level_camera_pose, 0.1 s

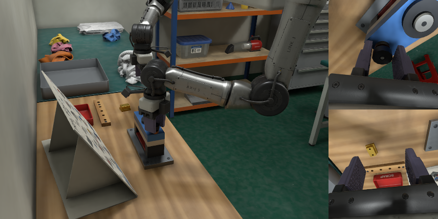R -78 467 1188, 0 100 0, 33 0 -94, 70. L -21 505 868, 0 100 0, 58 0 82, 37. Base. Camera 633, 1 46 89, 100 -2 0
R481617547500600500533500406070 L495626467500600500558500582037 B500500500

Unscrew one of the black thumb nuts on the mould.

L495626467500600500588500548037
